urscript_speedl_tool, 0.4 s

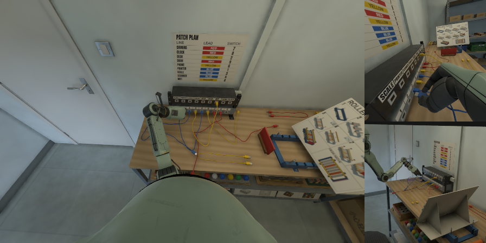R -11 635 608, 12 73 67, 99 0 -17, 2, tips 20 42 148, 21 71 150, 9 54 75, -14 52 67. Base. Head 2 51. Camera 768, 0 78 63, 100 0 0

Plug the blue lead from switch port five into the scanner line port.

speedl(in_tool([0.113, 0.117, -0.066, 0.10, -0.03, -0.10]), a=5)
rq_move(255)
set_thumb([0.000, 0.000, 0.000])
set_index([0.000, 0.000, 0.000])
set_middle([0.000, 0.000, 0.000])
set_ring([0.000, 0.000, 0.000])
set_base([0.000, 0.000, 0.000])
set_head([0.00, 0.00])
